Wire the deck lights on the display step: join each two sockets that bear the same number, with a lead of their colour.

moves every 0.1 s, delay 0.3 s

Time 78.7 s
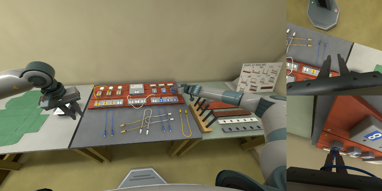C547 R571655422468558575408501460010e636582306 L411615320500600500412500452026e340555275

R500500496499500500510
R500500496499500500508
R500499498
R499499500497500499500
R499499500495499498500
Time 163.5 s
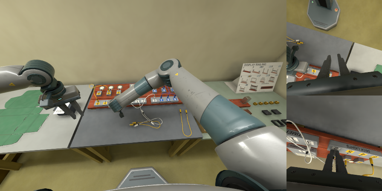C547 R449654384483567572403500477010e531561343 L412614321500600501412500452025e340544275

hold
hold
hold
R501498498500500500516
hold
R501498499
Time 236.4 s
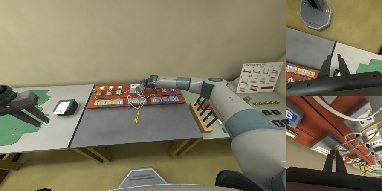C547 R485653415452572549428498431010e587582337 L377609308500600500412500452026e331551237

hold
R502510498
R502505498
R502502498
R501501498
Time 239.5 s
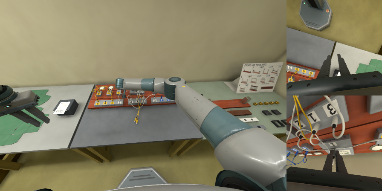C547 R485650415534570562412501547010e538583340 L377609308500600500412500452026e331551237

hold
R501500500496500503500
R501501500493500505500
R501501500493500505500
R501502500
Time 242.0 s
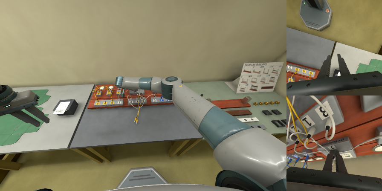C547 R485654415533577555415500552010e535582339 L377609308500600500412500452026e331551237

R501502497
R502505501
R502503506
R503501508
R503499509
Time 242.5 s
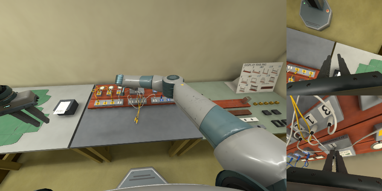C547 R484651415533577555415499552010e537580341 L377609308500600500412500452026e331551237

R503499510
R503499511
R503499511
R504499510
R503499508
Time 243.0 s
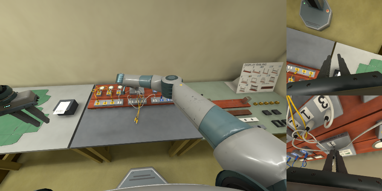C547 R485652419533577554415500552010e535580340 L377609308500600500412500452026e331551237

R502498503
R501498498
R500497490
R499496483
R498495480
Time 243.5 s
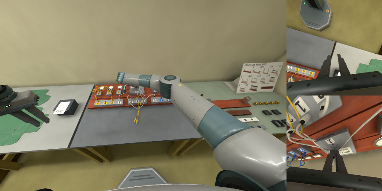C547 R486652422533577554415499552010e533580339 L377609308500600500412500452026e331551237

R498495481
R499496486
hold
hold
hold
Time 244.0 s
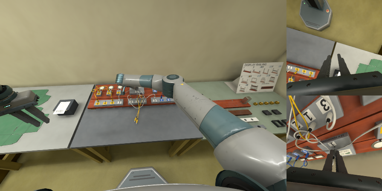C547 R485650416533577555415499552010e536579340 L377609308500600500412500452026e331551237

hold
R501501499
R500503500500500499500
R500506500
R500508499
R501510499
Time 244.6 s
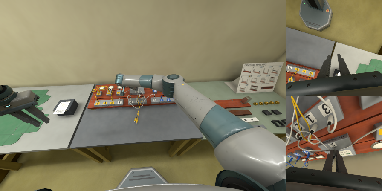C547 R485651415533577554415499552010e537579340 L377609308500600500412500452026e331551237

R501511498
R501515498
R501519498
R501517498
R501515499
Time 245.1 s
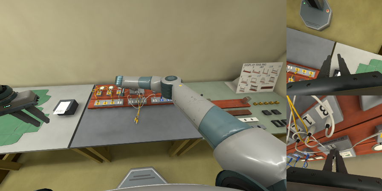C547 R484653416534576555415500553010e535581340 L377609308500600500412500452026e331551238

R501507499
R501502499
R501499499
R501498499
hold
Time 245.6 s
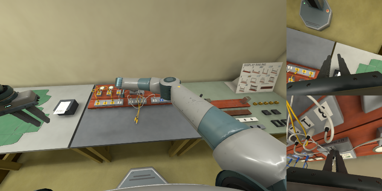C547 R484655416535575556415500553010e533582340 L377609308500600500412500452026e331551238

hold
R501497499500500501515
hold
hold
hold
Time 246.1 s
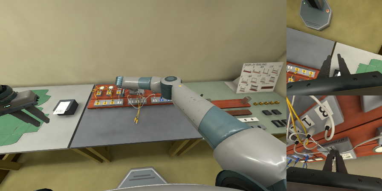C547 R485655415534577554415501553010e534581339 L377609308500600500412500452026e331551237

R501498497
R497494491
R491487482498499500500e497497500
R483475468492499502500e497490502
R478465456484499505500e499483504
R483461445475498508500e510482506
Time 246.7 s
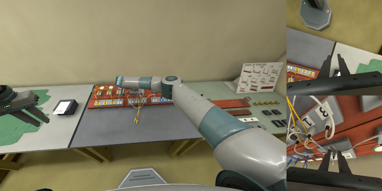C547 R484654415534577554415500553025e535581340 L377609308500600500412500452026e331551237

R492464437468497511500
R503474432464496512500
R511485430462496514500e536498506
R515499429462496514500e539506503
R516510430462496515500
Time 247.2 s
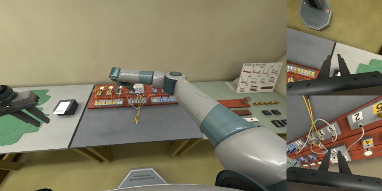C547 R477642397526590535413506550025e539575342 L377609308500600500412500452026e331551237

R516521432463496516500
R515527435463496517500
R515533439464497518500
R514535443465497518500
R513535451469498517500
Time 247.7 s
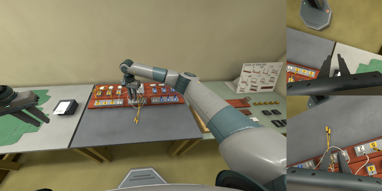C547 R481642369505599486409510540025e555579342 L377609308500600500412500452026e331551237

R511532460474498515500
R508525471481499512500
R506519480486499508500
hold
R502505495
